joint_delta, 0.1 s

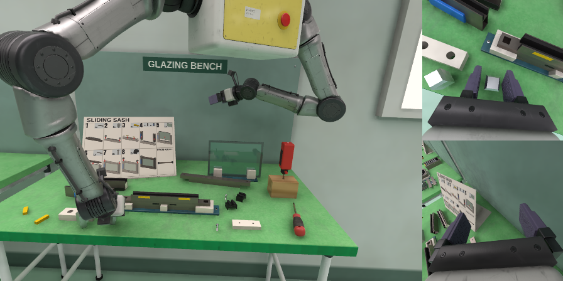R joints -20 31 -33 140 -18 -41 -148, 329 -116 366, 85 40 -34, 42 -91 0, 94. L joints -39 48 -36 80 -125 -31 -19, 92 398 45, 73 -24 -64, -31 -95 0, 42. Torso joints 682. Base. Camera -591 440 455, 84 -48 -26, -49 -87 4

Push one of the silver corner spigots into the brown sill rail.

L499499500500500500499460 B500500500
